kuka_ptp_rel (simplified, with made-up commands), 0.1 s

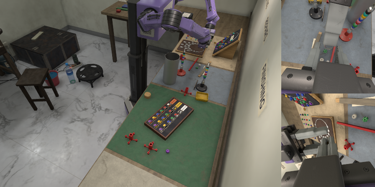R joints 124 38 43 118 -19 -26 31, 430 -12 211, 0 71 -70, 0 -70 -71, 5. L joints 106 47 60 117 -46 -36 -36, 431 15 198, 0 -71 -71, -100 0 0, 38. Torso joints 802. Base. Camera 545 -1312 930, -31 64 -70, 90 43 -1

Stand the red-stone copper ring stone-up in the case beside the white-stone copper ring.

R: PTP_REL {A1 0.84, A2 1.03, A3 -0.47, A4 -0.03, A5 0.15, A6 -1.78, A7 -0.11}
R: GRIP(0.4)
L: PTP_REL {A1 0.83, A2 1.05, A3 -0.76, A4 0.74, A5 -0.18, A6 -0.42, A7 0.55}
